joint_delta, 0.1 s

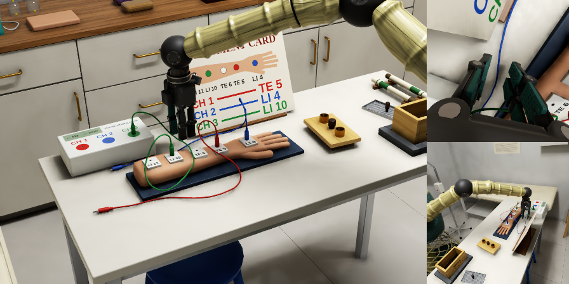R joints 131 36 13 66 -37 -68 -46, 869 -580 62, 0 -1 -100, -66 75 0, 32. Torso joints 445. Camera 611 880 885, 10 -86 -51, -99 -10 -3

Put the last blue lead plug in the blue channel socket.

R499501501501499502495500
